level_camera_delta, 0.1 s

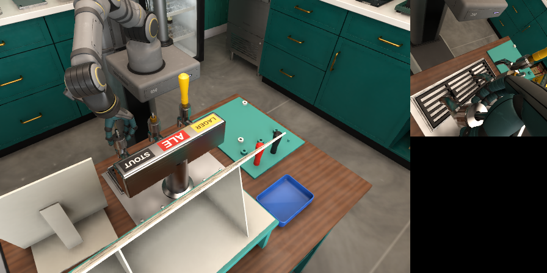R -222 541 531, -19 95 -24, 60 31 74, 35, tips 12 15 104, 21 62 105, 5 63 105. Base. Camera 747, 1 71 71, 100 -2 0

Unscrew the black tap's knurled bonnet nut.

R501500499500556500507t500495500i499506500m500505500 B500500500
